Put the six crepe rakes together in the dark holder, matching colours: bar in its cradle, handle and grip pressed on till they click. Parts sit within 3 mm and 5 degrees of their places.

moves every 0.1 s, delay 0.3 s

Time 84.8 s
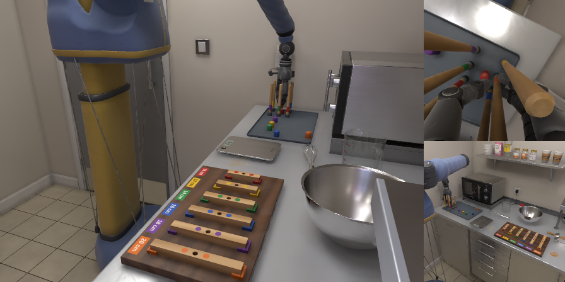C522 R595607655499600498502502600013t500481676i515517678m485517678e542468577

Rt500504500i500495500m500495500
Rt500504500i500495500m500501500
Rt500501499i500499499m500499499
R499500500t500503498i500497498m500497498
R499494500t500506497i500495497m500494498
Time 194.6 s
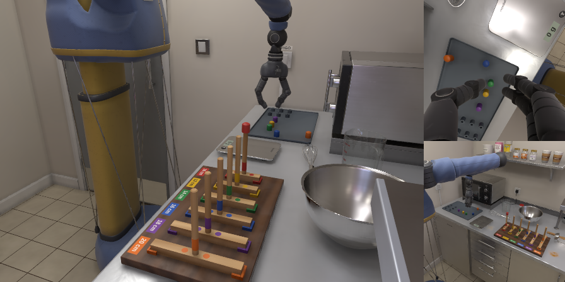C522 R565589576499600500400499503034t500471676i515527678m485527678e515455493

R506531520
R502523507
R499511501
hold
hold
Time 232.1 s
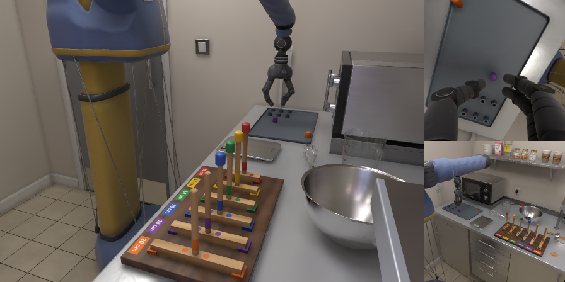C522 R579598613498600500400498502033t500472676i515527678m485527678e533465528

hold
hold
R499506501500501499500
R499513501t500503500i500496500m500497500
R499519501i500495500m500496500
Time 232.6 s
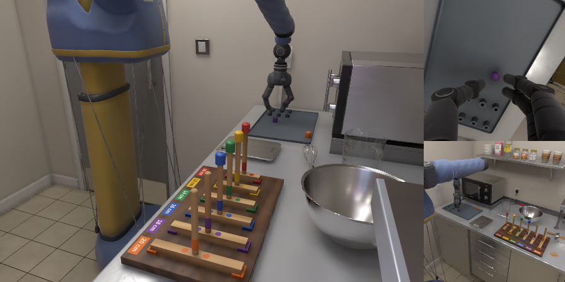C522 R580605615499600500400499502033t500472676i515527678m485527678e534469530

R500522501t500503500
R499520501t500503500i500495500m500496500
R499513501t500503500i500495500m500496500
R499505501t500503500
Rt500503501i500495500m500496501
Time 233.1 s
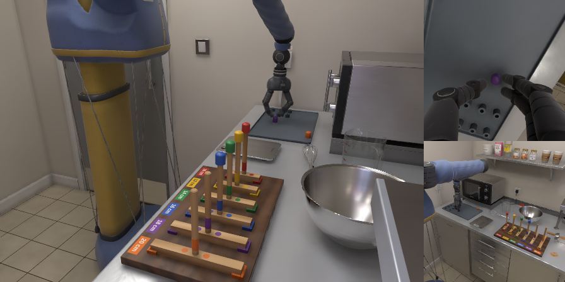C522 R580612615500600500400499503027t500474676i515523678m485524678e534475531

Rt500503501i500495500m500496501
Rt500504500i500495500m500496500
R500499502499500500500t500505500i500495500m500494500
R500498501t500501500i500499500m500494500
R499491501t500504498i500497498m500496498
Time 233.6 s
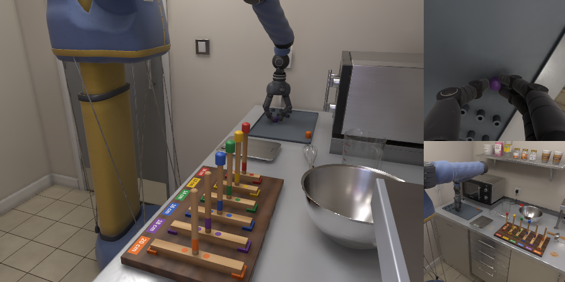C522 R580616615500600500400500503017t500479677i515517678m485519678e534477532

R498482498t500515493i500489495m500489495
R494471489t500524488i500483492m500484492
R490464477m500483492e491472473
R486467464t500523490i500483493m500481492
R482476455t500525488i500482492m500478490
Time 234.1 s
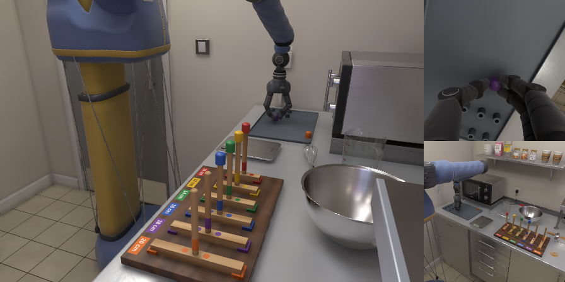C522 R579611614500600500400500503011t500481676i515513677m485516678e534473529

R480483451t500528486i500480491m500476489
R480484450t500529485m500474488
R480484451i500480491e474485456
R480484451e472485457
R481483452e469485456
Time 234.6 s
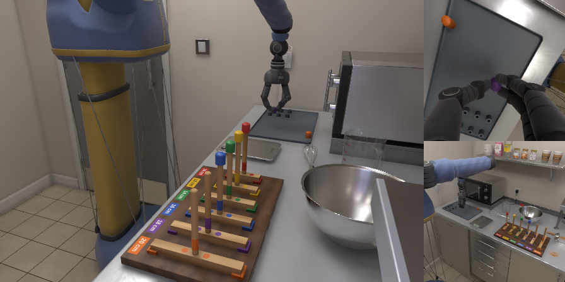C522 R572599595500600500400500503008t500483675i515511676m485516678e526463511

R480483451e467487457
R480483450e466486460
R480484450e464487461
R480484451e462489462
R480483451e460489463
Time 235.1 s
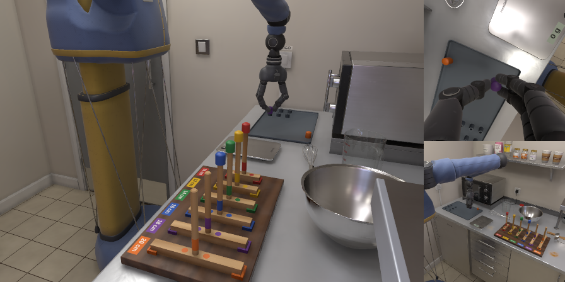C522 R562590566500600500400500503008t500483675i515511676m485516678e507453483

R481483451e459490465
R480483451e458491467
R480483451e457491469
R480483451500500500500e456491472
R480484451e455492474
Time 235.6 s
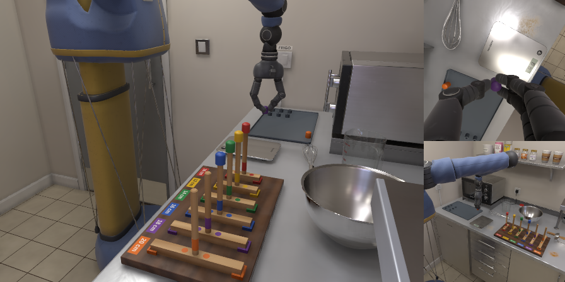C522 R553583542500600500400500503008t500483675i515511676m485516678e490448468

R481483451e455493476
R480483451e455495478
R480483451m500473487e455496480
R480483451
R480483451
